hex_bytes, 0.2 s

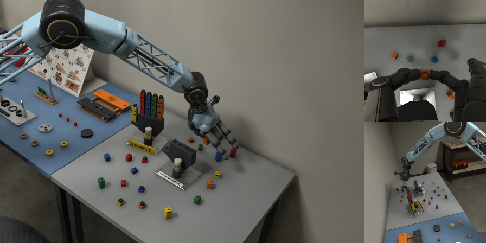R 167 920 1181, 28 93 22, 72 -6 -69, 15, tips 0 -22 157, 30 106 170, 0 16 160, -30 106 170. Base. Camera 1022, 4 58 81, 100 -7 0

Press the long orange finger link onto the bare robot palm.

6488775F886A7F870AFF58008008008007C38248008008008007C3824800800800
